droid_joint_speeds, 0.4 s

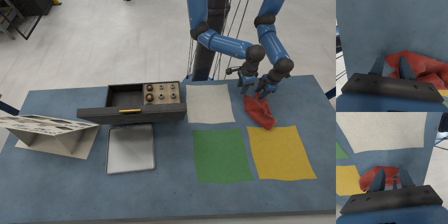R joints -34 10 97 4 -100 -55, 438 45 102, 7 12 -99, -100 0 -7, 40. L joints -4 -1 95 0 -94 -86, 427 191 13, 0 0 -100, 100 1 0, 40. Torso joints 802. Base. Camera 896 -363 788, -46 0 -89, 8 100 -4

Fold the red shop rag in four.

[0.00, 0.00, 0.01, 0.00, 0.00, 0.00, 0.58, -0.01, -0.01, 0.01, -0.01, 0.00, 0.01, 0.68, 0.000, 0.000, 0.000, 0.000]
